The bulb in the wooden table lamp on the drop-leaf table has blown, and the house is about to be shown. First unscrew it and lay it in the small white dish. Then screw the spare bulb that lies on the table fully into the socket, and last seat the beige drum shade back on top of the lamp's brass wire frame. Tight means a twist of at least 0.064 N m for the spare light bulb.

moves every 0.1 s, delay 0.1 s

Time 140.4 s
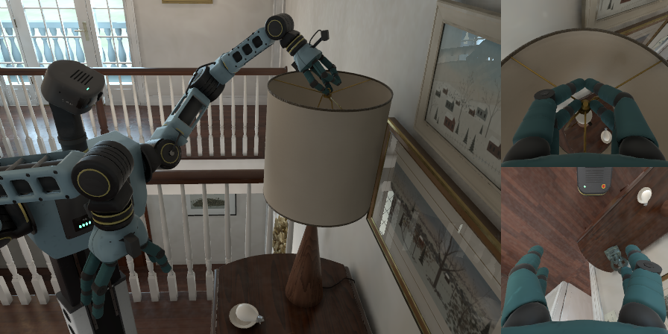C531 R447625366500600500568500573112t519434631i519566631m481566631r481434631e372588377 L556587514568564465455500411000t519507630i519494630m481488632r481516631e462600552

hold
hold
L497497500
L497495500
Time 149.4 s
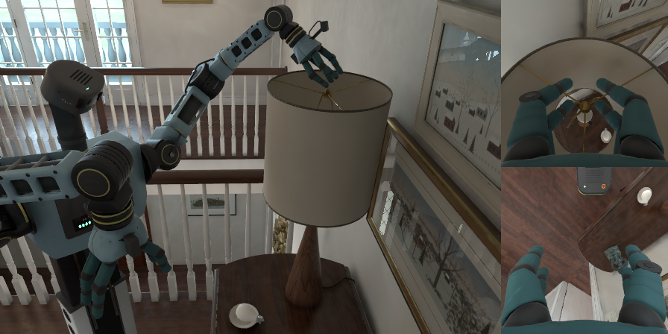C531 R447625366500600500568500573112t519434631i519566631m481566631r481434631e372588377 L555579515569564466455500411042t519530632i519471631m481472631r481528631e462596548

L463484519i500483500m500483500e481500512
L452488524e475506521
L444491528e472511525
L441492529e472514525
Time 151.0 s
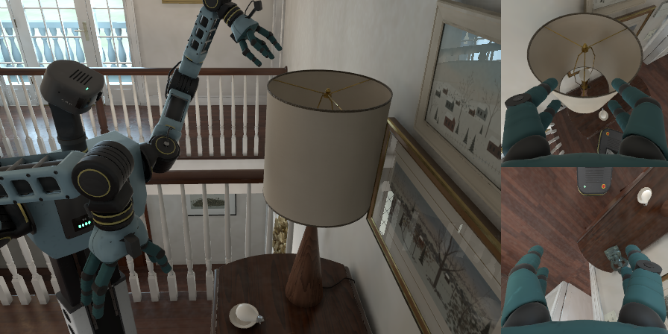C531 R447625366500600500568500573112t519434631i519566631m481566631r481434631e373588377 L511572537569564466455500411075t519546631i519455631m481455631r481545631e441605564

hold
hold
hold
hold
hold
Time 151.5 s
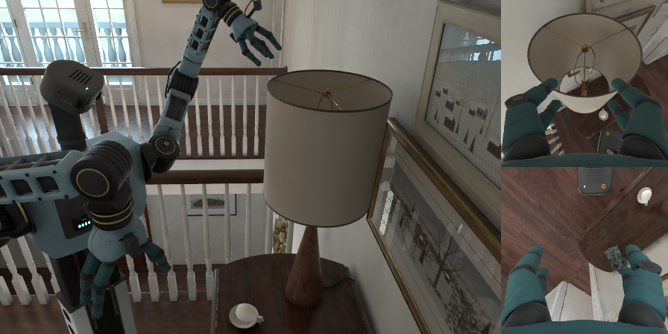C531 R446625367500600500568500573112t519434631i519566631m481566631r481434631e373588377 L511572537569564466455500411075t519546631i519455631m481455631r481545631e441605564

hold
hold
hold
hold
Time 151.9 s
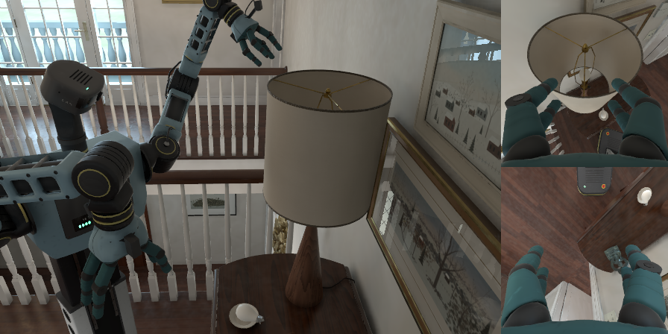C531 R447625366500600500568500573112t519434631i519566631m481566631r481434631e373588377 L511572537569564466455500411075t519546631i519455631m481455631r481545631e441605564

hold
hold
hold
hold
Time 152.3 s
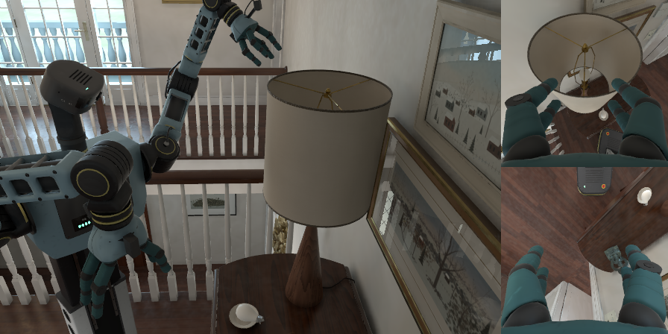C531 R446625366500600500568500573112t519434631i519566631m481566631r481434631e373588377 L511572537569564466455500411075t519546631i519455631m481455631r481545631e441605564

done
